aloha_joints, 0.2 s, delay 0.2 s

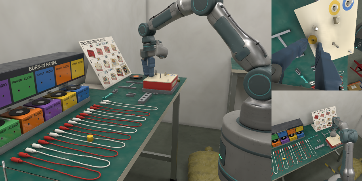R joints 31 37 78 1 73 -82, 546 -310 78, -11 8 -99, -76 63 14, 28. Torso joints 18. Base. Camera 271 995 382, 26 -92 -29, -96 -27 -1
[0.547, 0.642, 1.353, 0.013, 1.281, -1.432, 0.32, 0.018, 0.000, 0.000, 0.000]

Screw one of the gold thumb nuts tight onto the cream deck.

[0.579, 0.645, 1.347, -0.007, 1.283, -1.587, 0.32, 0.018, 0.000, 0.000, 0.000]
